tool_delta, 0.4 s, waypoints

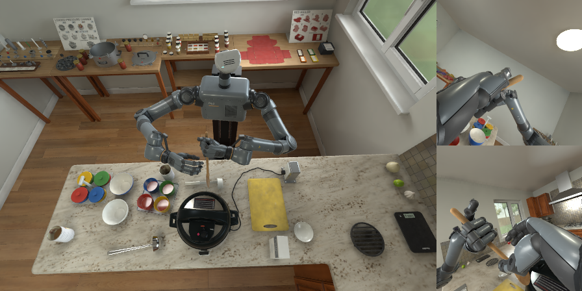R -105 818 403, 91 39 14, 33 -50 -80, 44, tips 17 17 124, 26 77 125, 6 77 125, -15 77 121. L -99 765 496, -73 7 68, 64 44 63, 0, tips 57 -99 77, 25 -46 56, 6 -44 53, -14 -42 47. Base. Camera 1272, -1 86 51, 100 1 0

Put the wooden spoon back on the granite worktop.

R500500532500500500498t500500500i500498500m500499500r500499500 L500500500500500500500i500499500m500498500r500498499 B500500500
